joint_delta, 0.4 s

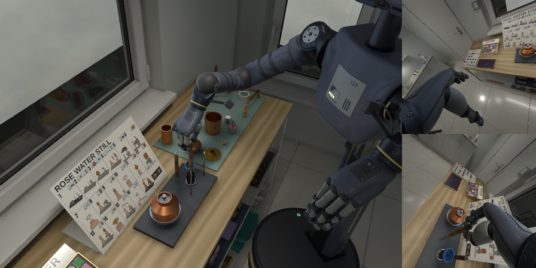R joints 37 33 -32 107 45 -79 8, 560 -146 283, 3 2 -100, 84 54 3, 6, tips 14 35 124, 23 58 125, 7 55 125, -10 43 56, -22 42 51. L joints 50 78 -10 128 83 -99 40, 410 351 521, 0 0 -100, -100 0 0, 96, tips 15 12 123, 21 -106 124, 4 -106 125, -13 -107 122, -28 -104 102. Torso joints 800. Base. Camera 810 645 1077, -26 -70 -66, -94 33 2

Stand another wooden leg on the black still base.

R492500498496495511497494t501514495i498492497m499493497r500500500l500500500 B500500500
